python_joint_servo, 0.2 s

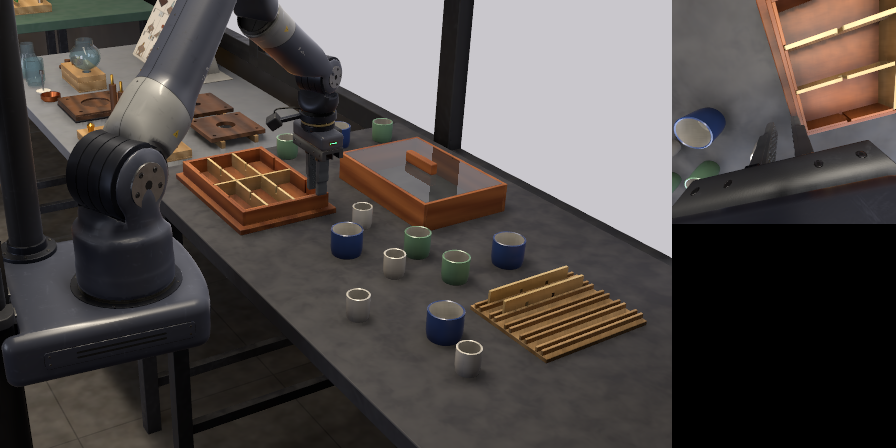R joints -31 49 78 0 52 25, 492 264 77, 0 0 -100, -11 99 0, 22. Torso joints 566. Base. Camera -187 -1210 790, 40 81 -44, 90 -43 3
arm.servo_j([-0.546, 0.863, 1.370, 0.004, 0.902, 0.436])
arm.gripper.move(0.022)
torso.move(0.566)
base.move(0.000, 0.000, 0.000)

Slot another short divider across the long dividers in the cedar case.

arm.servo_j([-0.440, 0.858, 1.384, -0.001, 0.895, 0.333])
